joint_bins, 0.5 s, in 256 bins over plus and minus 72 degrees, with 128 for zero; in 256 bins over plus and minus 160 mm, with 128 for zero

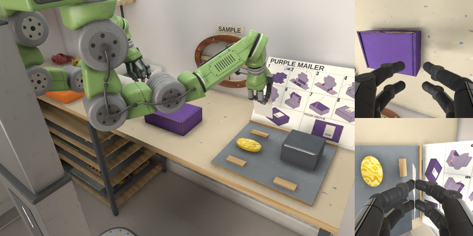R joints 27 -8 85 35 46 -108 9, 587 -398 208, 43 1 -90, 90 1 43, 0, tips 19 -3 146, 18 8 146, -18 7 146, -18 -5 145. L joints 5 -13 70 67 93 -161 -11, 505 151 204, 11 -31 -95, 1 95 -31, 28, tips 18 22 147, 18 -22 147, -18 -22 147, -18 22 147. Torso joints 759. Base. Camera -288 -741 682, 65 56 -51, 63 -78 -7

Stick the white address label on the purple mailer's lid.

101 116 127 147 120 120 157 0 128 128 128 128 128 128 128 128 128 128 128 128 128 124 136 121 119 137 119 56 128 128 128 128 128 128 128 128 128 128 128 128 128 128 128 128
